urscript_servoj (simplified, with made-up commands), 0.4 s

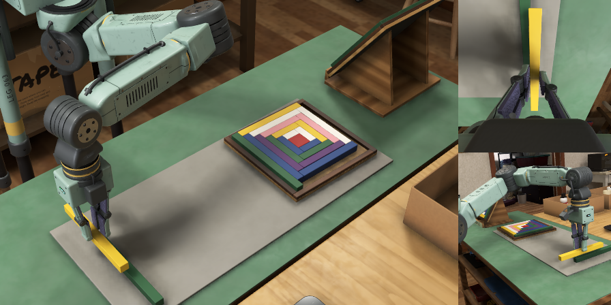R joints -27 109 85 106 -110 -90 -79, 640 -228 873, 0 0 -100, -2 -100 0, 17. Torso joints 569. Base. Camera 1419 -580 1769, -57 50 -66, 66 75 0
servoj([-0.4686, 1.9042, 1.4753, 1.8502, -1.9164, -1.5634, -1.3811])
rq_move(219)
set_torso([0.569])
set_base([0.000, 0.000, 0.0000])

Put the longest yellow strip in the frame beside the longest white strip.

servoj([-0.7409, 1.8900, 1.4121, 1.9562, -1.9267, -1.5918, -1.2291])
rq_move(231)
set_base([0.000, 0.000, -0.0001])
